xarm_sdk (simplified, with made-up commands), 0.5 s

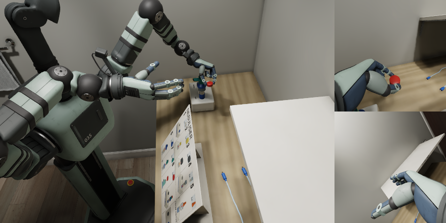R 427 86 1379, 39 92 -2, 91 -39 -11, 81, tips 13 -10 103, 18 89 104, 3 90 105, -11 90 102. L 388 467 1051, 42 -59 -69, -81 -59 1, 13, tips 13 -21 104, 13 -55 106, 5 -38 53, -8 -35 48. Base. Camera 717 -341 1755, -42 57 -70, 87 48 -12
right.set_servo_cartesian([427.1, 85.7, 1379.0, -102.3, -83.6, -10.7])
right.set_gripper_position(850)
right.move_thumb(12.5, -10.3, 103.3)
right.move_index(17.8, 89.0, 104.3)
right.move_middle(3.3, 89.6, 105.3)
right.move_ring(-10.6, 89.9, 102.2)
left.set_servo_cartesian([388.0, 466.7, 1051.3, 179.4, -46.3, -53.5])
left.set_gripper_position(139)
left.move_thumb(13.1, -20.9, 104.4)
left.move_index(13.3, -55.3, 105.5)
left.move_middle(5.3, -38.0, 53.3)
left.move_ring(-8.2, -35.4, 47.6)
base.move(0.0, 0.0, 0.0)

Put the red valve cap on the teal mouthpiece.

right.set_servo_cartesian([427.1, 85.6, 1379.2, -101.7, -83.6, -11.3])
left.set_servo_cartesian([314.8, 544.9, 1044.3, 179.7, -44.8, -36.9])
left.set_gripper_position(0)
left.move_thumb(14.0, -30.9, 101.9)
left.move_index(14.0, -45.5, 102.9)
left.move_middle(5.3, -37.9, 52.9)
left.move_ring(-8.2, -35.7, 47.3)
